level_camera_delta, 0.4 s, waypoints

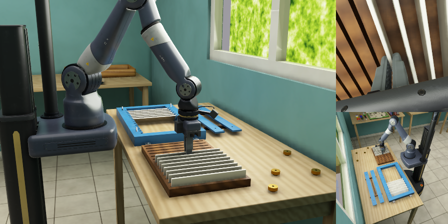R 66 428 1133, 0 100 0, 27 0 -96, 6. Base. Camera 448, 0 24 97, 100 0 0

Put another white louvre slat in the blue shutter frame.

R500493500500500500494 B500500500
